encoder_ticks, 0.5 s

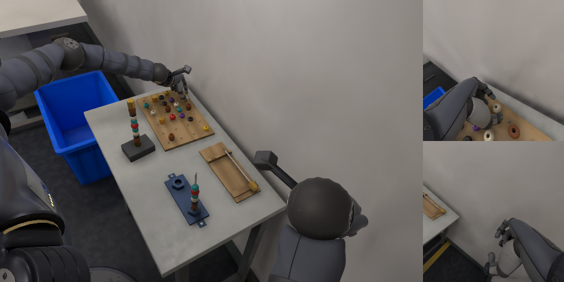R joints 130 82 -104 113 -94 79 -148, 478 -391 385, 0 0 -100, 100 0 0, 21, tips 16 22 106, 17 73 107, 6 44 74, -10 40 66, -22 39 59. L joints 78 36 -112 50 57 -33 101, 744 382 38, 28 -25 -93, -67 -74 0, 19, tips 15 -23 125, 15 -71 125, 6 -43 74, -10 -40 66, -21 -39 60. Torso joints 727. Base. Camera 143 -465 895, 45 50 -74, 78 -62 6
3525,2983,862,3339,977,2949,361,21,16,22,106,17,73,107,6,44,74,-10,40,66,-22,39,59,2931,2460,771,2620,2693,1677,3199,19,15,-23,125,15,-71,125,6,-43,74,-10,-40,66,-21,-39,60,727,0,0,2048

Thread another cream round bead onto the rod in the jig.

3525,2983,862,3339,977,2950,361,21,16,23,106,17,73,107,6,44,73,-10,40,65,-21,39,59,2916,2451,774,2603,2688,1688,3202,17,15,-26,125,15,-68,125,6,-43,74,-10,-40,66,-21,-39,59,727,0,0,2048
